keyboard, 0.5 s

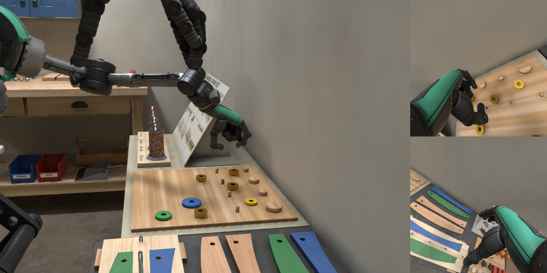R -72 31 418, 0 100 0, 99 0 12, 96, tips 15 -12 123, 21 106 124, 4 106 125, -13 107 122, -28 104 102. L 70 324 1011, 0 100 2, -92 1 -39, 22, tips 16 -21 106, 17 -73 107, 6 -43 74, -10 -40 66, -22 -39 60. Base. Camera 445, 0 27 96, 100 -1 0

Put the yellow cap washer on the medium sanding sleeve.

L> d49 f66 s70 e6
